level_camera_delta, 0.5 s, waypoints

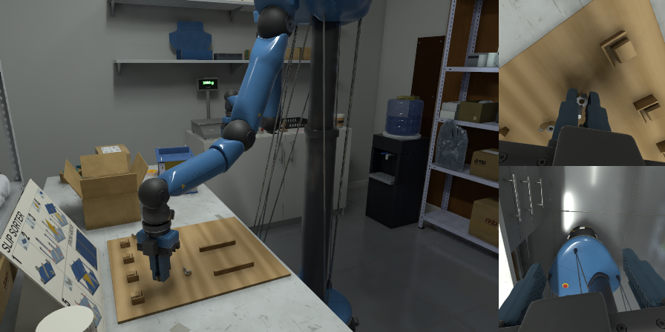R -90 385 1811, 0 100 0, 79 0 61, 94. L -229 522 786, 0 100 0, -95 0 32, 13. Base. Camera 573, 0 28 96, 100 0 0

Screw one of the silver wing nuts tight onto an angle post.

R500500500 L495449594500500500487 B500500500
